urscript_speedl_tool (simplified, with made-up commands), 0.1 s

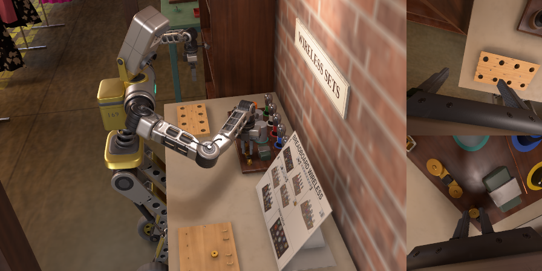R 107 1154 1492, 0 100 -8, 95 -3 -30, 22. L -127 1025 2002, 0 100 0, 9 0 -100, 110. Base. Camera 1216, -4 58 82, 100 7 0

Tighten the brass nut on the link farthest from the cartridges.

right: speedl(in_tool([0.008, 0.003, -0.001, 0.03, 0.07, 0.02]), a=5)
right: rq_move(214)
left: speedl(in_tool([0.000, 0.000, 0.000, 0.00, 0.00, 0.00]), a=5)
left: rq_move(0)
set_base([0.000, 0.000, 0.00])
